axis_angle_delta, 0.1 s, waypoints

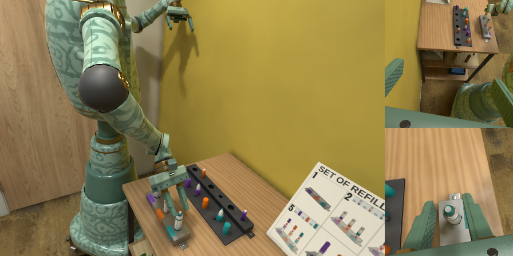R 252 -540 113, 29 -64 -71, -90 -43 2, 34. L 362 243 564, 16 -75 -64, -98 -18 -3, 110. Base. Camera 121 -985 636, 26 85 -46, 97 -23 12

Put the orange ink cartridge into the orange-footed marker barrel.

right position: 3.1 4.4 2.0; rotation: -0.01 -0.01 1.00 7.2
left position: 0.0 0.0 -0.1; rotation: -0.04 -0.05 1.00 0.6
base: 0.0 0.0 0.0
